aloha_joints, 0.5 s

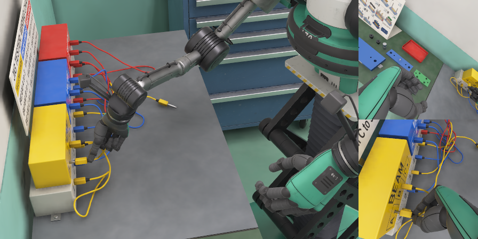R joints 49 6 -36 71 4 -97 157, 636 -121 113, 64 22 -74, -32 -79 -52, 0, tips 14 39 124, 16 54 126, 7 43 68, -10 41 61, -21 40 55. L joints 53 112 -52 127 119 -35 63, 421 304 318, 14 -81 -57, -81 -42 40, 25, tips 15 -26 124, 21 -67 126, 4 -67 125, -12 -68 122, -27 -69 109. Torso joints 272. Base. Camera 805 795 939, -32 -71 -62, -90 43 -3
[0.924, 1.957, -0.909, 2.212, 2.070, -0.617, 1.104, 0.26, 0.015, -0.026, 0.124, 0.021, -0.067, 0.126, 0.004, -0.067, 0.125, -0.012, -0.068, 0.122, -0.027, -0.069, 0.109, 0.855, 0.111, -0.630, 1.247, 0.074, -1.700, 2.743, 0.00, 0.014, 0.039, 0.124, 0.016, 0.054, 0.126, 0.007, 0.043, 0.068, -0.010, 0.041, 0.061, -0.021, 0.040, 0.055, 0.272, 0.000, 0.000, 0.000]

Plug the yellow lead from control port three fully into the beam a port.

[0.914, 1.943, -0.898, 2.203, 2.057, -0.622, 1.116, 0.27, 0.015, -0.026, 0.124, 0.021, -0.066, 0.126, 0.004, -0.067, 0.125, -0.012, -0.068, 0.122, -0.027, -0.070, 0.109, 0.901, 0.091, -0.624, 1.147, 0.072, -1.648, 2.724, 0.00, 0.016, 0.047, 0.122, 0.018, 0.045, 0.123, 0.007, 0.044, 0.068, -0.011, 0.042, 0.060, -0.021, 0.041, 0.055, 0.272, 0.000, 0.000, 0.000]
